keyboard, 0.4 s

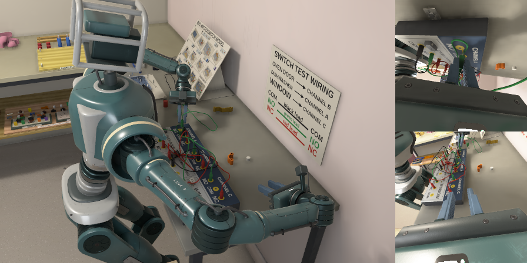R 226 759 822, -48 37 80, 86 0 51, 27. L -40 848 1308, 0 70 -71, 100 0 0, 11. Base. Camera 1750, 2 57 82, 100 -3 0

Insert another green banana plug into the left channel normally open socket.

L> a7 r5 x10
